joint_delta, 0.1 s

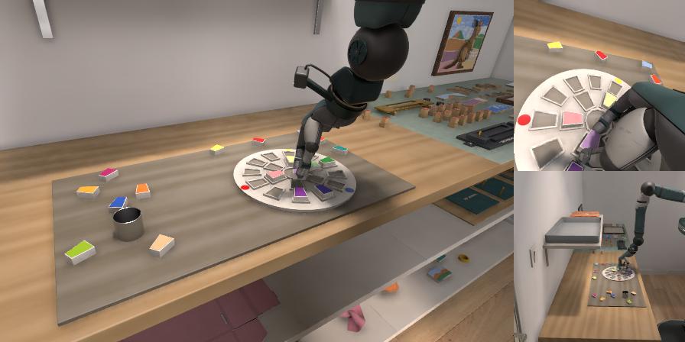R joints 2 67 112 -28 35, 525 16 52, -4 35 -94, 84 -49 -22, 15, tips 15 26 125, 15 66 126, 7 44 67. Torso joints 859. Base. Camera 134 352 318, 74 -46 -48, -51 -86 4

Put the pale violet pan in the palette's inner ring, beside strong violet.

R499509502474500486t501508498i501493498m500500501 B500500500
